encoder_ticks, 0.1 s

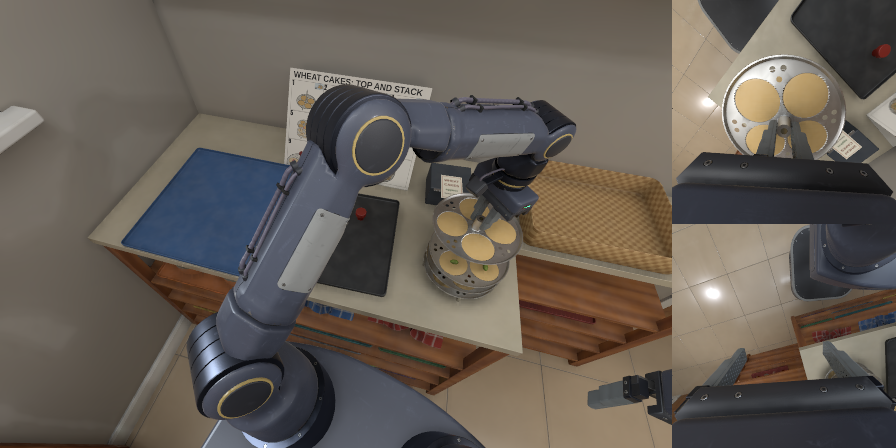R joints 8 -20 -3 126 -22 71 -4, 243 -316 266, 0 0 -100, 0 100 0, 110. L joints -31 54 5 64 -21 76 2, 520 -63 222, 0 1 -100, 64 77 1, 19. Torso joints 515. Base. Head 27 54. Camera 38 31 739, 52 27 -81, 45 -89 0
2136,1823,2019,3483,1799,2858,2008,110,1694,2657,2103,2772,1804,2912,2074,19,515,0,0,2048,2355,2662

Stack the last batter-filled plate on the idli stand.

2136,1824,2018,3483,1800,2858,2007,110,1686,2683,2105,2742,1806,2914,2079,11,515,0,0,2048,2355,2662
